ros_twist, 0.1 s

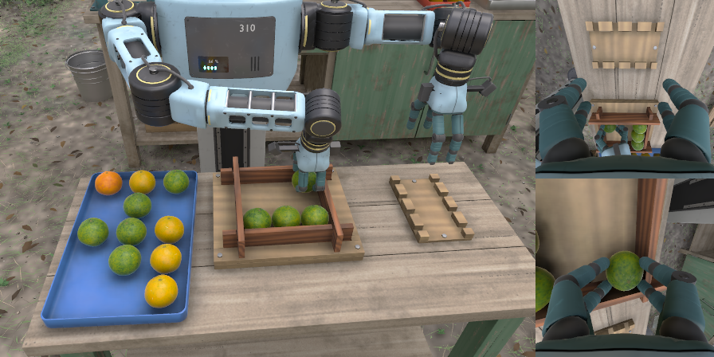R 327 157 70, -32 0 -95, -95 0 32, 37, tips 19 -27 130, 19 26 131, -19 26 131, -19 -27 131. L 379 389 200, 0 0 -100, 100 1 0, 100, tips 19 58 131, 19 -58 131, -19 -58 131, -19 58 131. Base. Camera 1055 -17 692, -76 9 -65, 10 99 3

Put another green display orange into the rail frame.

right_twist: {linear: {x: 0.015, y: -0.009, z: 0.029}, angular: {x: 0.00, y: 0.00, z: 0.00}}
right_gripper: {position: 0.041}
right_thumb: {thumb_x: 0.000, thumb_y: -0.023, thumb_z: 0.001}
right_index: {index_x: 0.000, index_y: 0.024, index_z: 0.002}
right_middle: {middle_x: 0.000, middle_y: 0.024, middle_z: 0.002}
right_ring: {ring_x: 0.000, ring_y: -0.024, ring_z: 0.002}
left_twist: {linear: {x: 0.000, y: 0.000, z: 0.000}, angular: {x: 0.00, y: 0.00, z: 0.00}}
left_gripper: {position: 0.099}
left_thumb: {thumb_x: 0.000, thumb_y: 0.000, thumb_z: 0.000}
left_index: {index_x: 0.000, index_y: 0.000, index_z: 0.000}
left_middle: {middle_x: 0.000, middle_y: 0.000, middle_z: 0.000}
left_ring: {ring_x: 0.000, ring_y: 0.000, ring_z: 0.000}
cmd_vel: {linear: {x: 0.000, y: 0.000}, angular: {z: 0.00}}
